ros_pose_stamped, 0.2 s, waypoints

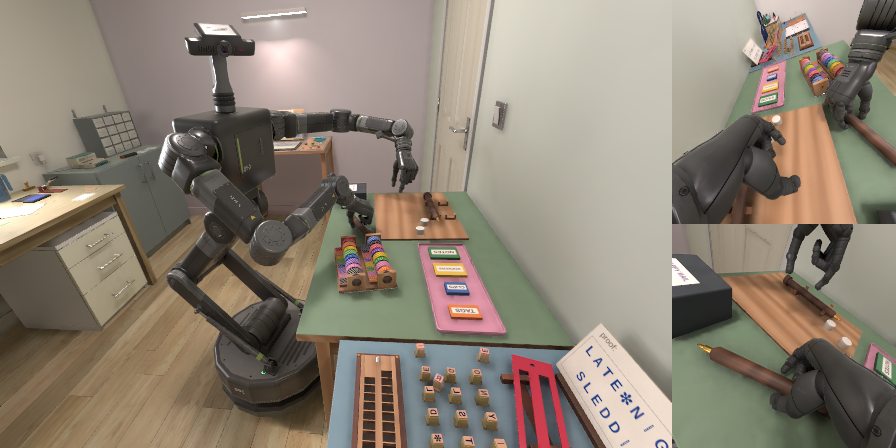R 398 145 20, -16 20 -97, 79 61 0, 21, tips 15 21 125, 15 72 125, 6 43 75, -10 40 66, -21 39 60. L 509 288 122, -20 -14 -97, -56 83 0, 34, tips 15 -13 124, 15 -81 126, 6 -44 74, -9 -40 66, -22 -39 59. Base. Camera 699 -814 547, -34 82 -46, 93 35 -6
right_pose: {position: {x: 0.3982, y: 0.1447, z: 0.0204}, orientation: {x: -0.435, y: -0.891, z: -0.055, w: 0.117}}
right_gripper: {position: 0.0210}
right_thumb: {thumb_x: 0.0145, thumb_y: 0.0214, thumb_z: 0.1249}
right_index: {index_x: 0.0154, index_y: 0.0715, index_z: 0.1251}
right_middle: {middle_x: 0.0063, middle_y: 0.0432, middle_z: 0.0746}
right_ring: {ring_x: -0.0098, ring_y: 0.0399, ring_z: 0.0664}
right_little: {little_x: -0.0215, little_y: 0.0391, little_z: 0.0600}
left_pose: {position: {x: 0.5094, y: 0.2882, z: 0.1223}, orientation: {x: 0.291, y: -0.949, z: 0.038, w: 0.119}}
left_gripper: {position: 0.0342}
left_thumb: {thumb_x: 0.0147, thumb_y: -0.0130, thumb_z: 0.1243}
left_index: {index_x: 0.0151, index_y: -0.0807, index_z: 0.1257}
left_middle: {middle_x: 0.0062, middle_y: -0.0436, middle_z: 0.0742}
left_ring: {ring_x: -0.0095, ring_y: -0.0405, ring_z: 0.0661}
left_little: {little_x: -0.0215, little_y: -0.0390, little_z: 0.0591}
base: {forward: 0.0000, left: 0.0000, turn_left: 0.000}

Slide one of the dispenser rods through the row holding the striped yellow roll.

right_pose: {position: {x: 0.3973, y: 0.1443, z: 0.0219}, orientation: {x: -0.436, y: -0.891, z: -0.055, w: 0.117}}
right_gripper: {position: 0.0207}
right_thumb: {thumb_x: 0.0144, thumb_y: 0.0215, thumb_z: 0.1249}
right_index: {index_x: 0.0155, index_y: 0.0711, index_z: 0.1252}
right_middle: {middle_x: 0.0063, middle_y: 0.0432, middle_z: 0.0747}
right_little: {little_x: -0.0212, little_y: 0.0391, little_z: 0.0602}
left_pose: {position: {x: 0.5091, y: 0.2871, z: 0.1229}, orientation: {x: 0.291, y: -0.949, z: 0.038, w: 0.118}}
left_gripper: {position: 0.0340}
left_thumb: {thumb_x: 0.0148, thumb_y: -0.0127, thumb_z: 0.1243}
left_index: {index_x: 0.0152, index_y: -0.0809, index_z: 0.1257}
left_middle: {middle_x: 0.0062, middle_y: -0.0437, middle_z: 0.0743}
left_ring: {ring_x: -0.0095, ring_y: -0.0405, ring_z: 0.0663}
left_little: {little_x: -0.0213, little_y: -0.0390, little_z: 0.0588}
base: {forward: 0.0001, left: -0.0002, turn_left: 0.000}
